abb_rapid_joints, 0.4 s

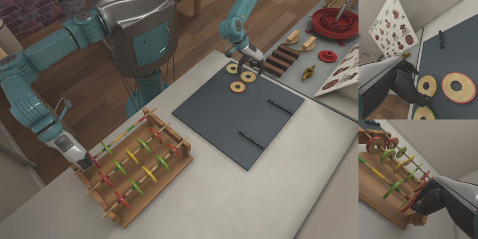R joints 105 83 -78 88 91 -64 -2, 555 -512 110, 0 0 -100, 99 12 0, 0, tips 15 36 124, 16 54 125, 6 45 66. L joints 115 37 -103 106 61 -95 112, 587 218 47, 0 0 -100, -73 -69 0, 48, tips 15 -3 125, 16 -89 126, 7 -43 74. Torso joints 169. Base. Camera 979 -421 742, -47 30 -83, 62 78 -7
T_ROB_R: MoveAbsJ [104.6,83.0,-78.0,88.3,90.7,-64.4,-1.7], vmax, fine, tool0;
T_ROB_R: g_MoveTo 0.0;
T_ROB_R: Set_thumb [14.9,36.2,123.9];
T_ROB_R: Set_index [16.3,54.2,125.5];
T_ROB_R: Set_middle [6.2,44.5,66.4];
T_ROB_L: MoveAbsJ [114.8,37.2,-102.8,106.0,61.0,-95.1,111.9], vmax, fine, tool0;
T_ROB_L: g_MoveTo 48.0;
T_ROB_L: Set_thumb [15.1,-3.3,124.6];
T_ROB_L: Set_index [15.6,-89.5,125.6];
T_ROB_L: Set_middle [6.5,-43.2,73.8];
Set_torso [168.7];
Set_base [0.0,0.0,0.0];

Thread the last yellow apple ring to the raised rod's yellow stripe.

T_ROB_R: MoveAbsJ [104.5,82.9,-78.0,88.4,90.6,-64.4,-1.6], vmax, fine, tool0;
T_ROB_R: Set_thumb [14.8,41.2,122.4];
T_ROB_R: Set_index [17.2,48.7,123.7];
T_ROB_R: Set_middle [6.2,44.5,66.3];
T_ROB_L: g_MoveTo 48.4;
T_ROB_L: Set_thumb [15.2,-3.0,124.6];
T_ROB_L: Set_index [15.6,-89.6,125.6];
T_ROB_L: Set_middle [6.5,-43.2,73.9];
Set_base [0.1,-0.1,0.0];
